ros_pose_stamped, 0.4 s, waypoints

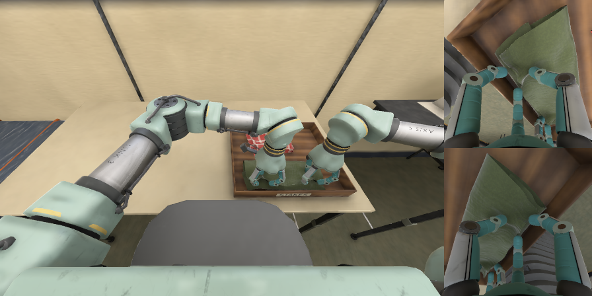R 363 -326 51, -10 0 -100, -100 0 10, 44, tips 0 -30 146, 26 15 147, -26 15 147. L 358 -151 51, -9 0 -100, 100 0 -9, 43, tips 0 30 147, 25 -15 146, -26 -15 147. Base. Head 0 50. Camera 102 -3 531, 64 0 -77, 0 -100 0
right_pose: {position: {x: 0.3626, y: -0.3258, z: 0.0514}, orientation: {x: 0.706, y: -0.706, z: -0.035, w: 0.033}}
right_gripper: {position: 0.0437}
right_thumb: {thumb_x: 0.0000, thumb_y: -0.0304, thumb_z: 0.1463}
right_index: {index_x: 0.0257, index_y: 0.0148, index_z: 0.1469}
right_middle: {middle_x: -0.0255, middle_y: 0.0147, middle_z: 0.1465}
left_pose: {position: {x: 0.3583, y: -0.1513, z: 0.0506}, orientation: {x: -0.706, y: -0.707, z: 0.032, w: 0.031}}
left_gripper: {position: 0.0433}
left_thumb: {thumb_x: 0.0000, thumb_y: 0.0300, thumb_z: 0.1468}
left_index: {index_x: 0.0254, index_y: -0.0146, index_z: 0.1463}
left_middle: {middle_x: -0.0257, middle_y: -0.0150, middle_z: 0.1467}
base: {forward: 0.0000, left: 0.0000, turn_left: 0.000}
head: {pan: -0.001, tilt: 0.871}

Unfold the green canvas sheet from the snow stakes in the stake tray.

right_pose: {position: {x: 0.3636, y: -0.3257, z: 0.0505}, orientation: {x: 0.706, y: -0.707, z: -0.038, w: 0.036}}
right_gripper: {position: 0.0337}
right_thumb: {thumb_x: 0.0000, thumb_y: -0.0264, thumb_z: 0.1463}
right_index: {index_x: 0.0207, index_y: 0.0118, index_z: 0.1469}
right_middle: {middle_x: -0.0215, middle_y: 0.0127, middle_z: 0.1465}
left_pose: {position: {x: 0.3582, y: -0.1513, z: 0.0503}, orientation: {x: -0.706, y: -0.706, z: 0.037, w: 0.036}}
left_gripper: {position: 0.0325}
left_thumb: {thumb_x: 0.0000, thumb_y: 0.0240, thumb_z: 0.1468}
left_index: {index_x: 0.0214, index_y: -0.0126, index_z: 0.1463}
left_middle: {middle_x: -0.0217, middle_y: -0.0120, middle_z: 0.1467}
base: {forward: 0.0000, left: -0.0002, turn_left: 0.000}
head: {pan: -0.010, tilt: 0.868}
